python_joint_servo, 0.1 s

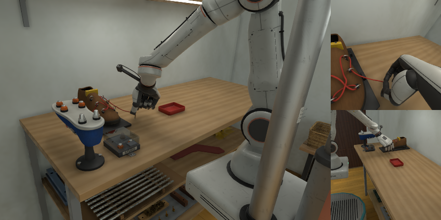R joints -23 6 125 -64 37 111, 597 149 38, 20 27 -94, 68 -73 -6, 0, tips 24 59 155, 27 76 158, 9 62 96, -14 59 85, -30 57 77. Torso joints 390. Base. Camera -253 597 445, 75 -55 -37, -58 -82 4
arm.servo_j([-0.408, 0.113, 2.178, -1.124, 0.649, 1.939])
arm.gripper.move(0.000)
arm.move_thumb(0.024, 0.059, 0.155)
arm.move_index(0.027, 0.076, 0.158)
arm.move_middle(0.009, 0.062, 0.096)
arm.move_ring(-0.014, 0.059, 0.085)
arm.move_little(-0.030, 0.057, 0.077)
torso.move(0.390)
base.move(0.000, 0.000, 0.000)

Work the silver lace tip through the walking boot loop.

arm.servo_j([-0.387, 0.157, 2.147, -1.082, 0.598, 1.883])
arm.move_thumb(0.025, 0.063, 0.153)
arm.move_index(0.028, 0.071, 0.155)
arm.move_middle(0.009, 0.063, 0.094)
arm.move_ring(-0.014, 0.060, 0.083)
arm.move_little(-0.030, 0.058, 0.076)
